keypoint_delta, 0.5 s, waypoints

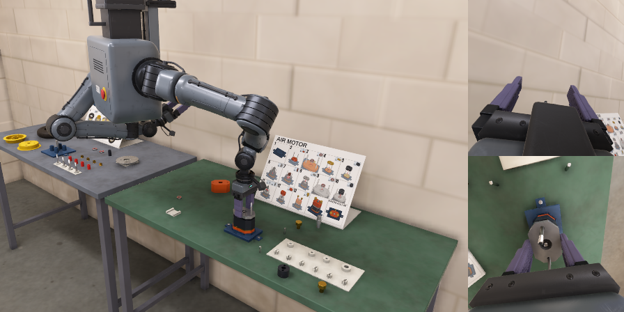R 51 697 1292, 0 100 0, -63 0 -78, 55. L -224 394 1771, 73 -51 45, 52 0 -85, 94. Base. Camera 1640, 1 35 94, 100 -2 0

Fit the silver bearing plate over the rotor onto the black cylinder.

R500506500494499493508499508 L500500500 B501501500
